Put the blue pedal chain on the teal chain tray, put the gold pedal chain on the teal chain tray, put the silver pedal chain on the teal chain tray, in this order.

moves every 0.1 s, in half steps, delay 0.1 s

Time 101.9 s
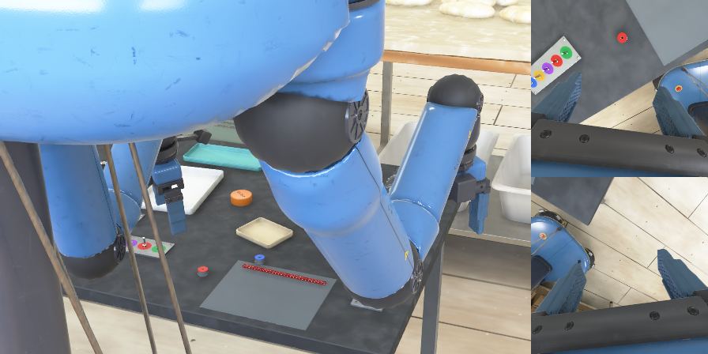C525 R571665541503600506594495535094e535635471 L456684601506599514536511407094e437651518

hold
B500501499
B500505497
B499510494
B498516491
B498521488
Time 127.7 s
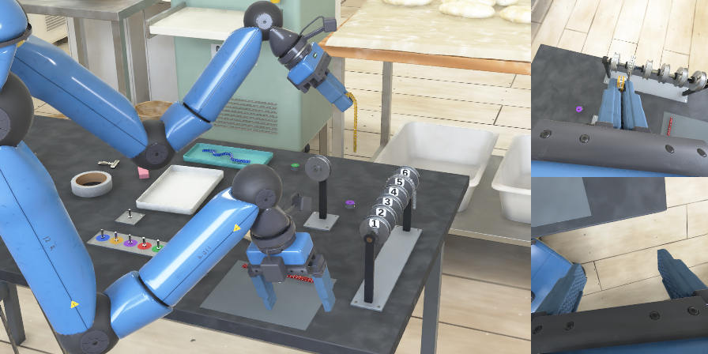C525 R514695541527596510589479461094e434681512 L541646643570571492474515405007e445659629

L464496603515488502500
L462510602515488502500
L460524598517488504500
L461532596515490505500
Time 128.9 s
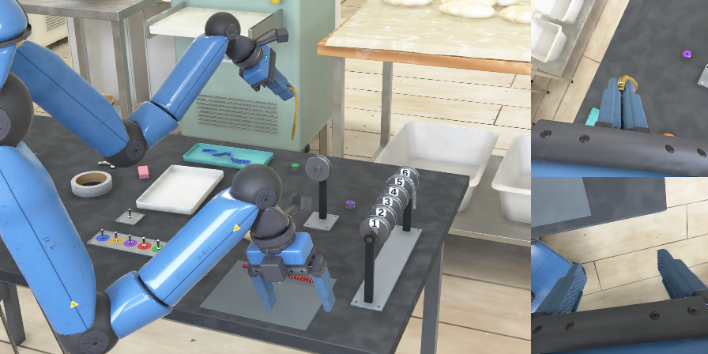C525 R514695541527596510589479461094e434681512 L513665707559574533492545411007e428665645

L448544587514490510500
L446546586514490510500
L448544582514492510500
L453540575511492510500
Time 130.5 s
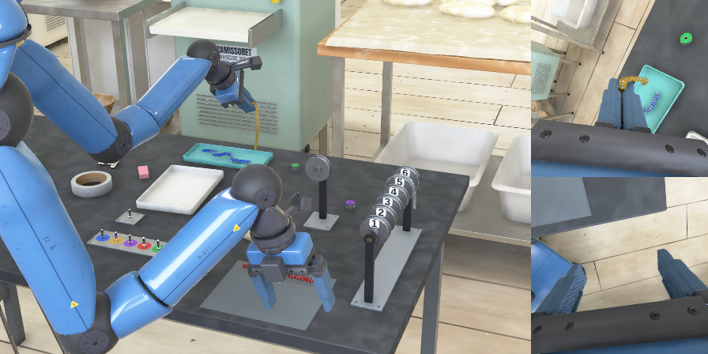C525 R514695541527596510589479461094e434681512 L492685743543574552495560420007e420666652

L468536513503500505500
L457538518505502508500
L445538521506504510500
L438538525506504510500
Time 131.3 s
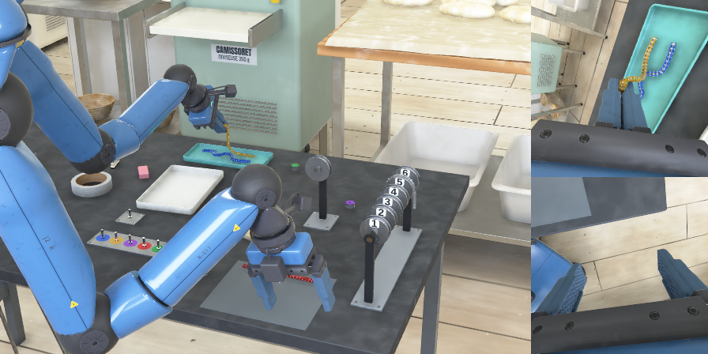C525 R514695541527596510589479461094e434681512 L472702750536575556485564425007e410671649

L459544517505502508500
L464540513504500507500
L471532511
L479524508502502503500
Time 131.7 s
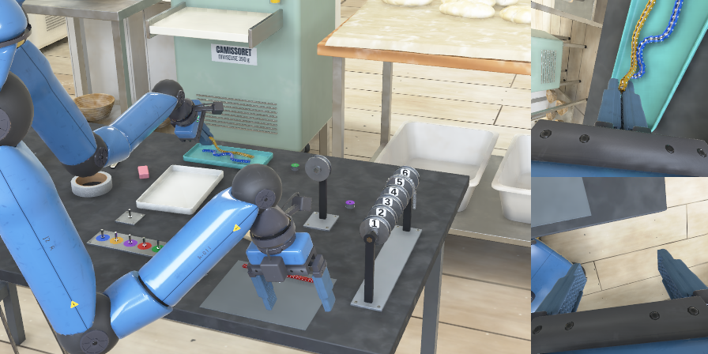C525 R514695541527596510589479461094e434681512 L462712754532575558480566427007e407672649

L486516504
L494510502501500502511
hold
L500500500
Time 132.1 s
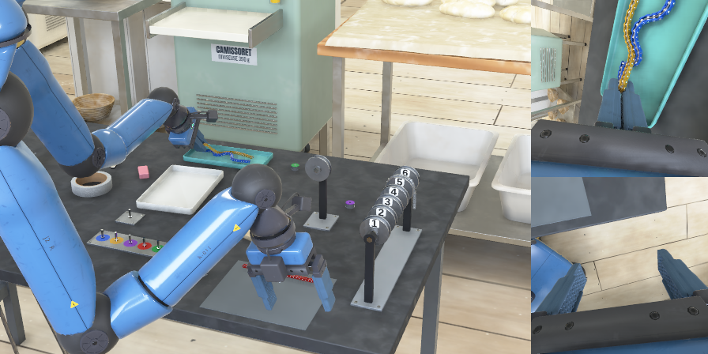C525 R514695541527596510589479461094e434681512 L459716756531574559478566428007e406672649

hold
hold
hold
hold
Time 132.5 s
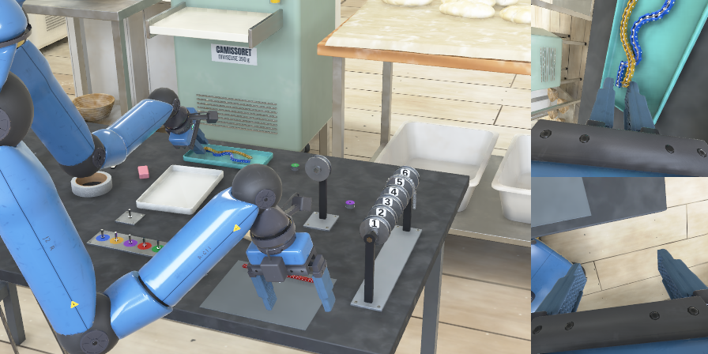C525 R514695541527596510589479461094e434681512 L459716756531575559478566428018e406672649

hold
L498492497
L493484493500500500503
L490472488
L491460482499500498507
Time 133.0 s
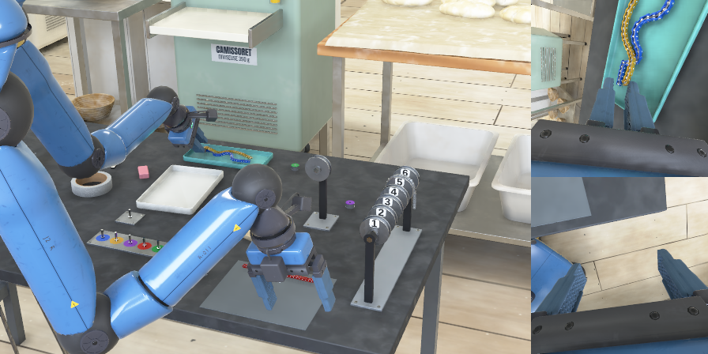C525 R514695541527596510589479461094e434681512 L458715755531575559478566428018e405673648

L501452468498502497500
L516452454496504493508
L538456443492504491500
L554460433489504490500
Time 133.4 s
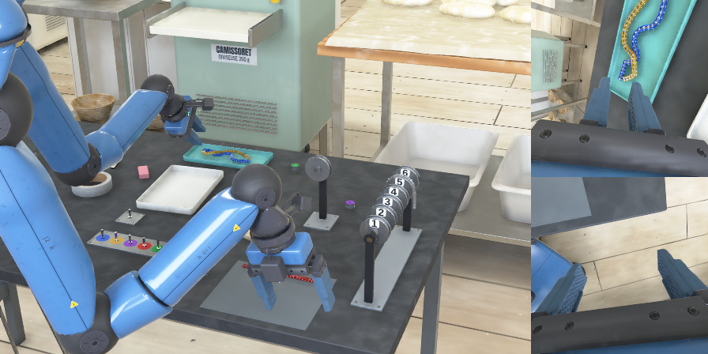C525 R514695541527596510589479461094e434681512 L459705748534575557479566427027e404675644

L564462424488506489500
L569462421485508488503
L569464421485508488500
L570464420485506488500
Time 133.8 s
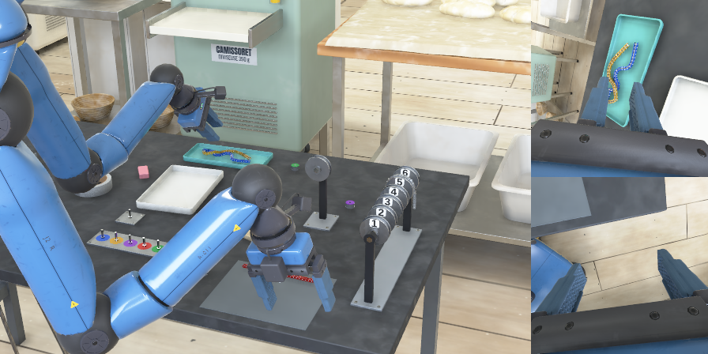C525 R514695541527596510589479461094e434681512 L472696732542576549481560423030e406676639

L569464419484506489500
L570462420484508489504
L570462420483508492500
L568462420483508492500
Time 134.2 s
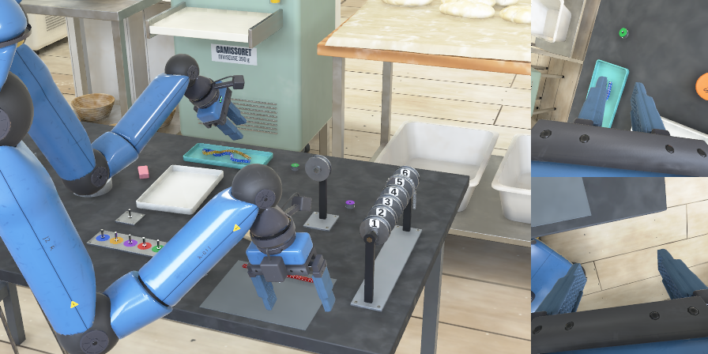C525 R514695541527596510589479461094e434681512 L487688715551577538482553417034e410676637

L568462420483508492500
L568462420484508493500
L566462421482508495500
L566462421482508495500
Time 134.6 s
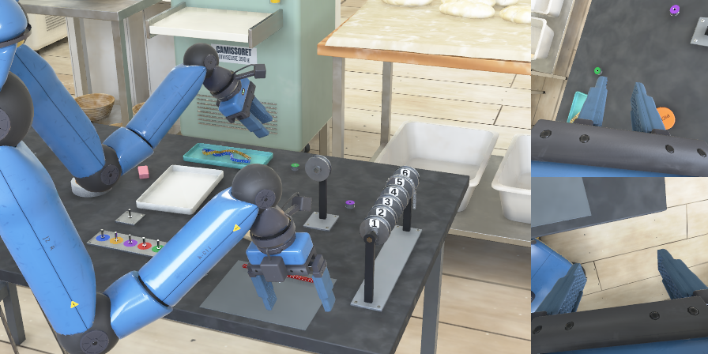C525 R514695541527596510589479461094e434681512 L503680697557578526480544412034e417674636

L566464421483508496500
L568464420482508497500
L566464418482508497500
L565470419482508497500
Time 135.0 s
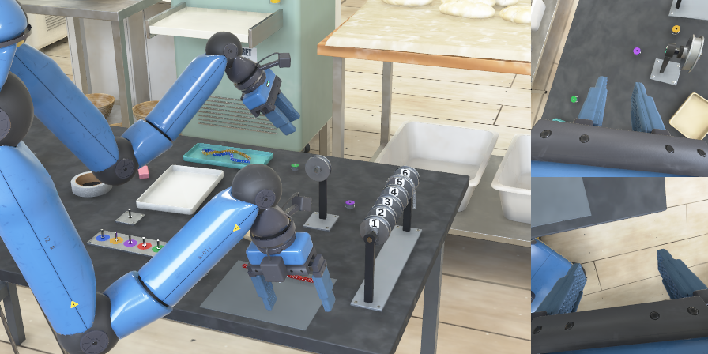C525 R514695541527596510589479461094e434681512 L518672679561579512476532409034e427670636

L566480418483508499500
L566492418483508499500
L566506418481508500500
L565518419482508502500
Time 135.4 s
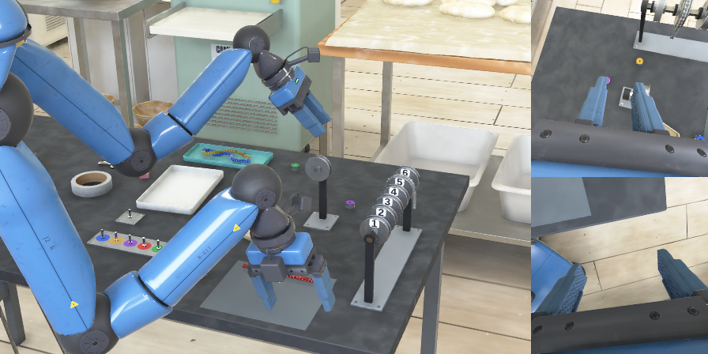C525 R514695541527596510589479461094e434681512 L533667661562579497471520407034e437665633

L563528420484508501500
L561534421484508501500
L555532430485508502500
L545528441488506503500
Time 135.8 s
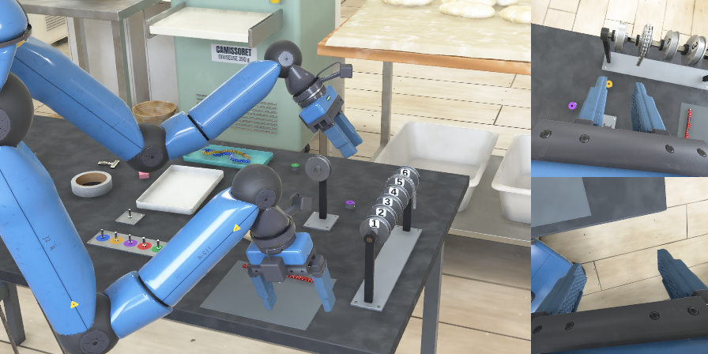C525 R514695541527596510589479461094e434681512 L548673643560578483465507407034e444661629

L533520458491504501500
L520512476496504500500
L508504490
L501502497
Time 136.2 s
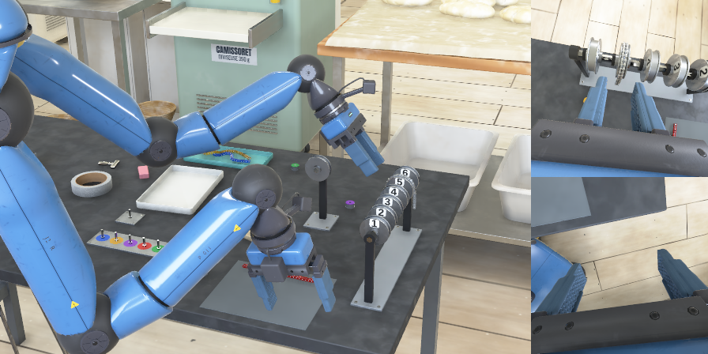C525 R514695541527596510589479461094e434681512 L556678633558578476461500408034e449657627

hold
hold
L501514502500500500497
L504530500
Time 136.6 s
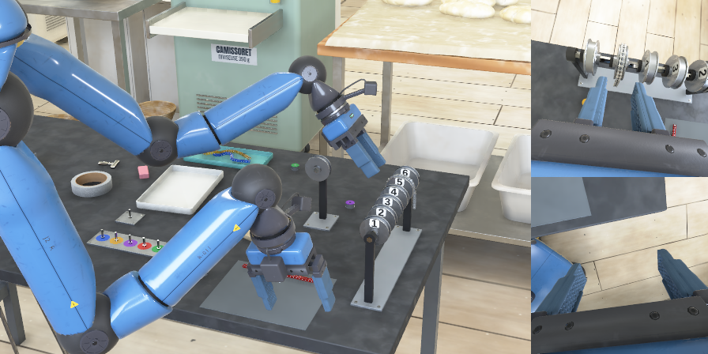C525 R514695541527596510589479461094e434681512 L556678633558578475461500408034e449657626

L508552497
L511566495
L513564494
L515550493
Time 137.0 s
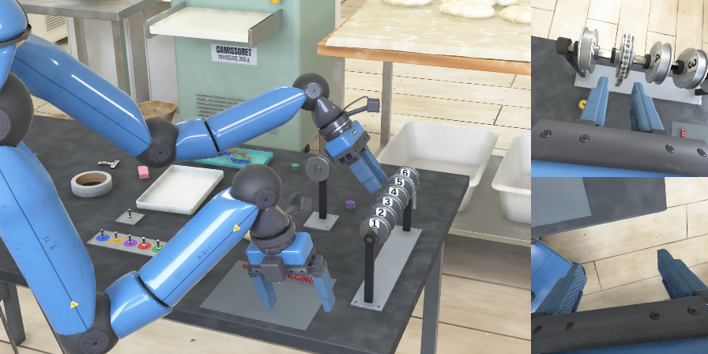C525 R514695541527596510589479461094e434681512 L558689633558578475461500408031e448658626

L512532493
L507518496
L502508499
hold
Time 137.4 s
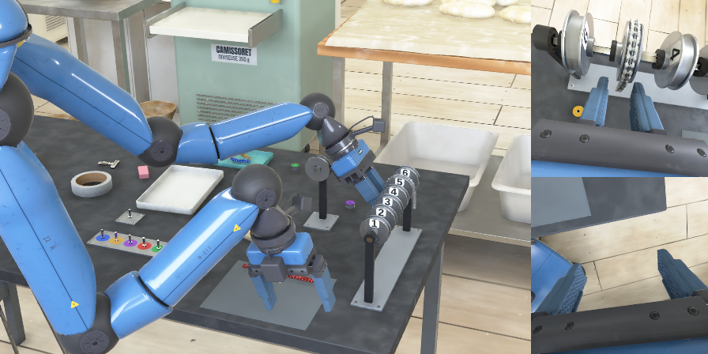C525 R514695541527596510589479461094e434681512 L560697631558578475461500408031e449657625

hold
L500498500500500500470
hold
hold
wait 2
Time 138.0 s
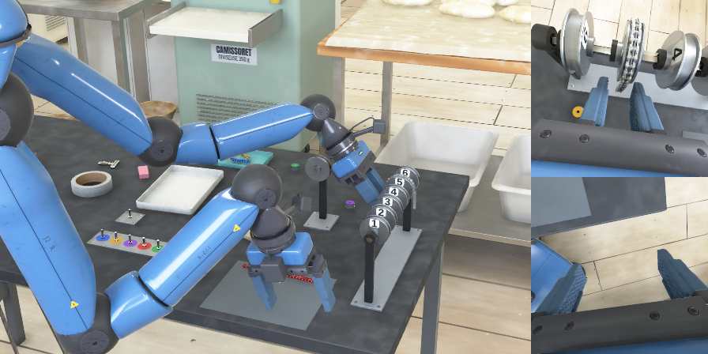C525 R514695541527596510589479461094e434681512 L561697631558578475461500408031e449656625

hold
hold
hold
hold
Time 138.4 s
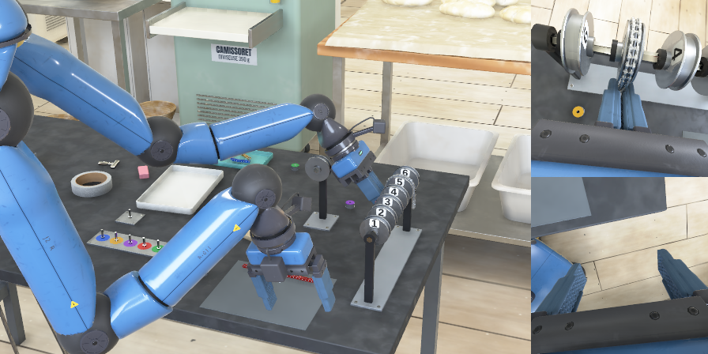C525 R514695541527596510589479461094e434681512 L561697631558578475461500408007e449656625

hold
L497492502
L492480503499500498500
L489464505498500497500
L487450506498500497500
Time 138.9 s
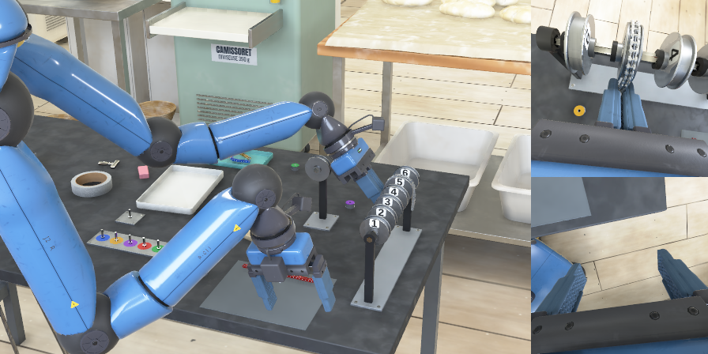C525 R514695541527596510589479461094e434681512 L560695632558577475461500408007e449657625

L489432505
L492418503499500498500
L498408501499500498500
L504404500
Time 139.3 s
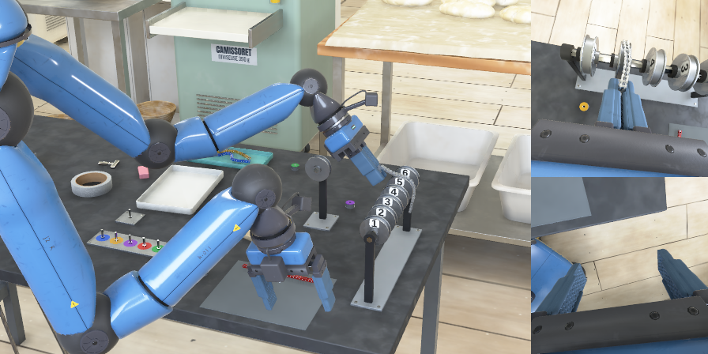C525 R514695541527596510589479461094e434681512 L557681633560576475461500408007e448658626

L506404501
L503408508500500500500
L495426527503496498500
L489446547508494497500
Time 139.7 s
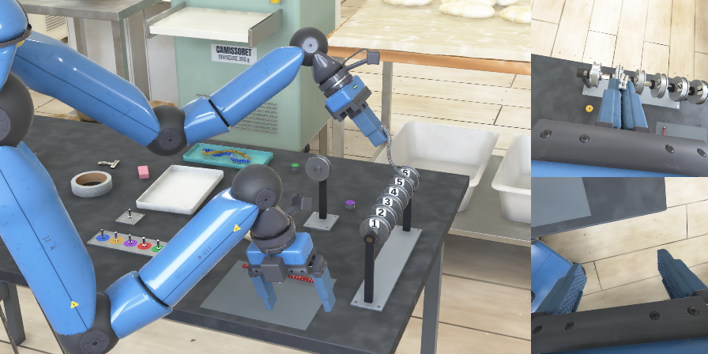C525 R514695541527596510589479461094e434681512 L558661633560576475461500408007e454651628

L479472572511492498500
L472492594515488498500
L465506605515486498500
L460512606516486499500
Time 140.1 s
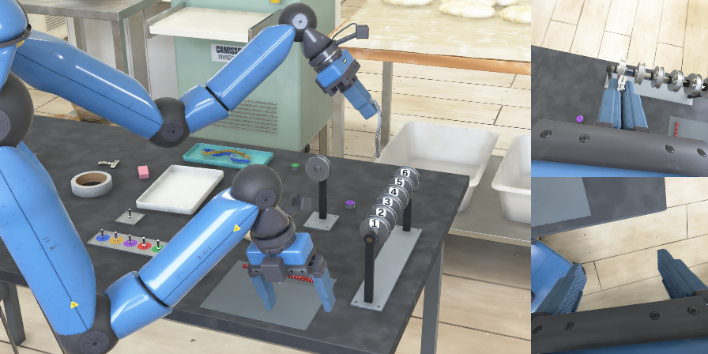C525 R514695541527596510589479461094e434681512 L554653648563576485467508406007e453650633

L456516603518488498500
L455520602519488500500
L451526599517488501500
L450530597517488501500
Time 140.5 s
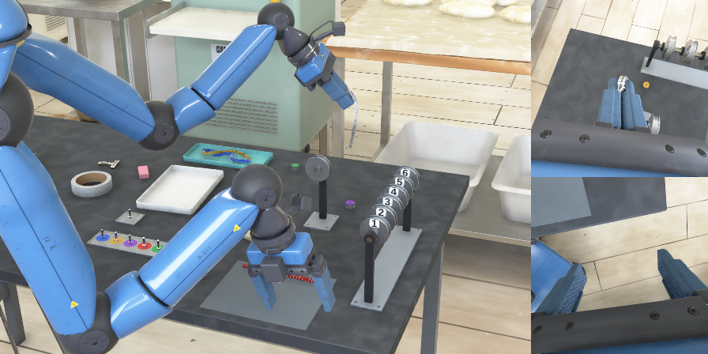C525 R514695541527596510589479461094e434681512 L544657672564577501477521405007e446654640

L448534597517488501500
L444532595518488503500
L440532592518488505500
L438532589518488505500
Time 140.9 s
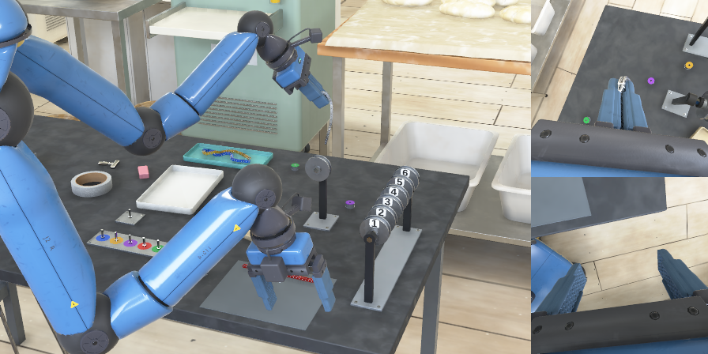C525 R514695541527596510589479461094e434681512 L532664693562576517485533407007e438659644

L435532588518488505500
L434532587516488507500
L430532584516490507500
L427534584517490508500
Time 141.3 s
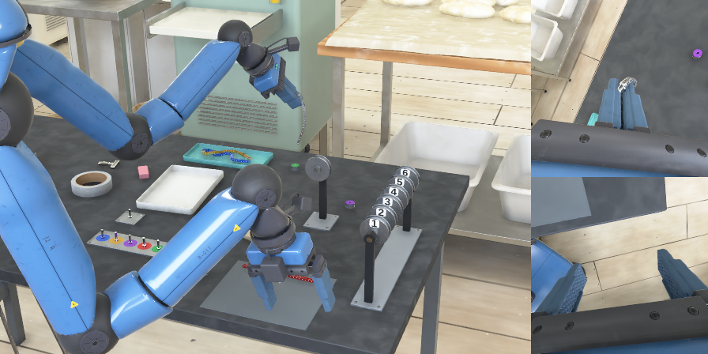C525 R514695541527596510589479461094e434681512 L518671713557576532491544411007e431663647

L425532580517488508500
L425532576515488509500
L431528567514490510500
L441524556513492509500
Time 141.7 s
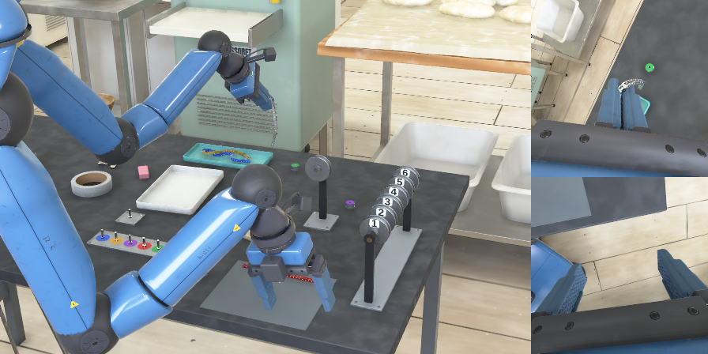C525 R514695541527596510589479461094e434681512 L501679730548575545495554416007e423666649

L456518539509494506500
L473510524505496504500
L488502510
L497500502
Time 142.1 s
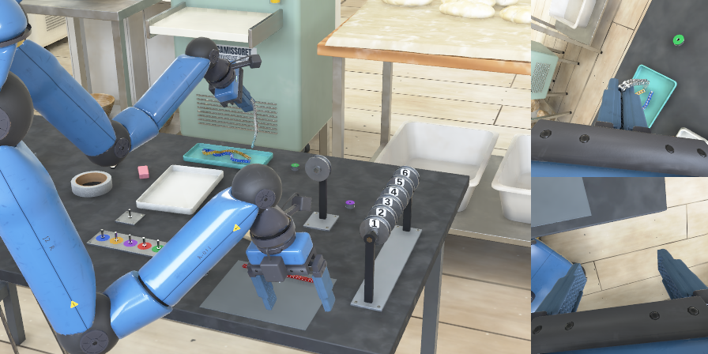C525 R514695541527596510589479461094e434681512 L491683740542574552496559419007e419667650

hold
hold
L500506500
L500514500
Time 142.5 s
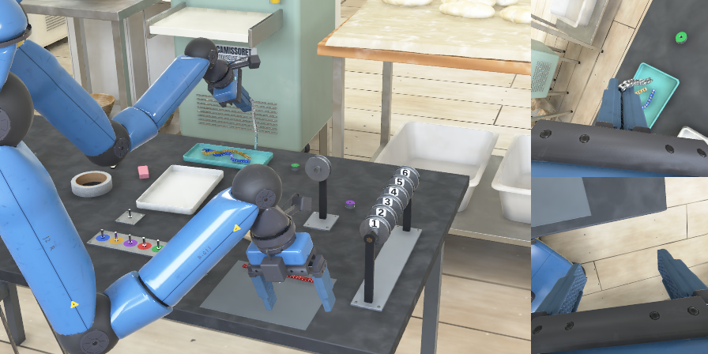C525 R514695541527596510589479461094e434681512 L490683740542574552496559420007e419667650

L494524502503502501500
L484532505504502502500
L469538510503502505500
L455538514504502507500
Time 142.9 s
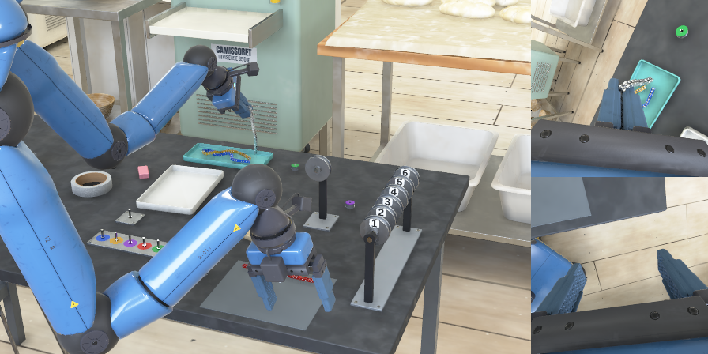C525 R514695541527596510589479461094e434681512 L489688741542574553494560420007e417668649

L443536519505502508500
L436538522506502510500
L437540523506504510500
L440544521506504510500
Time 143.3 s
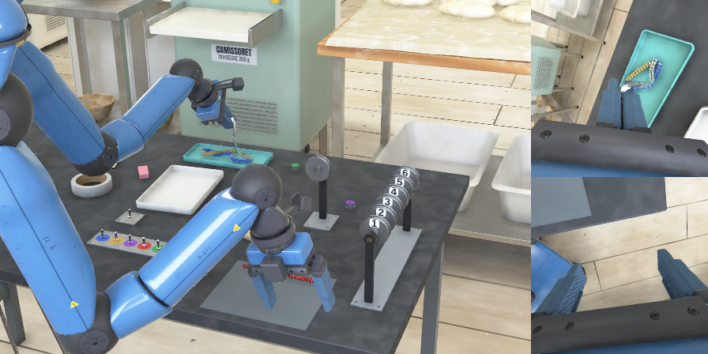C525 R514695541527596510589479461094e434681512 L477697745538574555489563423007e412671647

L445544521506502510500
L450546518506502510500
L457544515505502508500
L463542512504502507500
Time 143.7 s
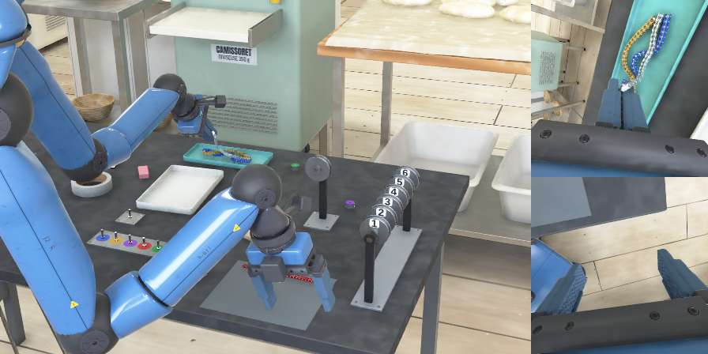C525 R514695541527596510589479461094e434681512 L465707749534574558482565426007e407674646

L470532509
L478524507502500503500
L487516506
L494510502501500502511
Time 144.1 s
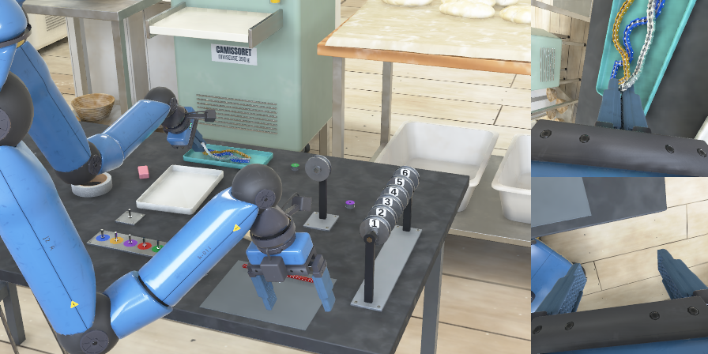C525 R514695541527596510589479461094e434681512 L458715751532574559479566428007e404675645

hold
hold
hold
hold
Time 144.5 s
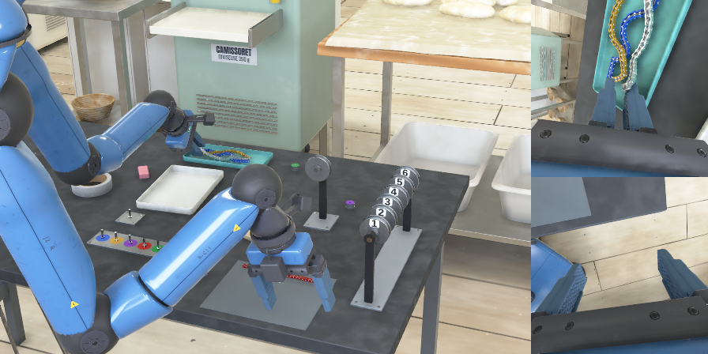C525 R514695541527596510589479461094e434681512 L457716752531574559478566428018e404675645

hold
L497494499
L495486496500500500503
L491474489
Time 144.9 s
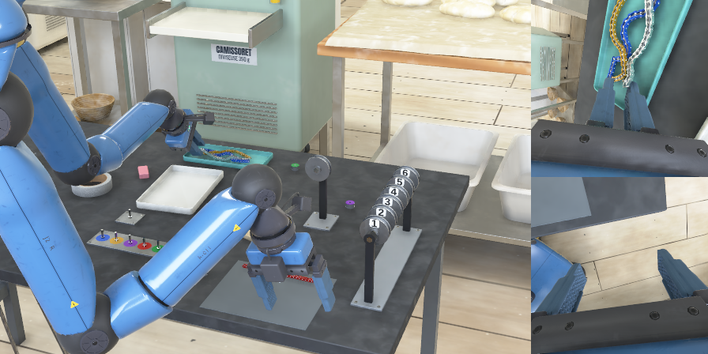C525 R514695541527596510589479461094e434681512 L457715751531574559478566428018e404675645

L486464485500500500523
L483452480
L481442477500500500540
L480434472500500500527
